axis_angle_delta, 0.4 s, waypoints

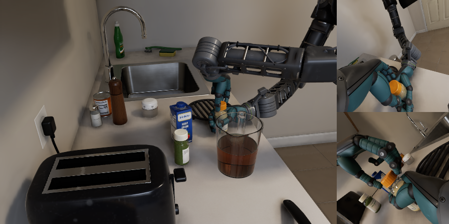R 627 133 44, 63 76 -14, 77 -64 0, 0, tips 16 45 121, 22 54 123, 5 35 111, -11 44 116. L 597 96 105, 0 -2 -100, 51 86 -2, 52, tips 15 -13 125, 24 -80 126, 7 -80 125, -10 -40 66. Camera 841 946 525, -7 -89 -45, -99 10 -5

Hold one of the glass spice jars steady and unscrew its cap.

right position: 0.0 0.0 0.0; rotation: -0.79 0.61 0.04 0.1; thumb: 0.1 1.5 -0.6; index: -0.1 -1.1 -0.5; middle: 0.0 -0.4 -0.3; ring: 0.0 -0.1 -0.1
left position: 0.1 0.0 -0.1; rotation: 0.68 -0.35 0.65 0.1; gripper: 4.3; thumb: 0.0 -0.5 0.0; index: 0.0 0.5 0.0; middle: 0.0 0.5 0.0; ring: 0.0 0.0 0.0
